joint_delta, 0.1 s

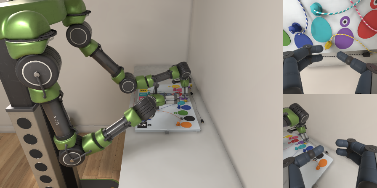R joints -15 -1 123 60 -73 34, 556 48 1121, 83 55 -11, 56 -79 25, 25, tips 0 -22 129, 12 21 130, -12 21 131. L joints 10 31 74 -34 -84 -111, 683 381 920, 13 -3 -99, 20 98 0, 29, tips 0 24 130, 12 -22 130, -12 -22 131. Torso joints 648. Base. Camera 424 -824 1629, -3 87 -50, 100 2 -3

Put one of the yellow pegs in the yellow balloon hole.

R500500500500500500501t500500500i500500500m500500500 L511493522554546366499t500500500i500499501m500499500 B500500500
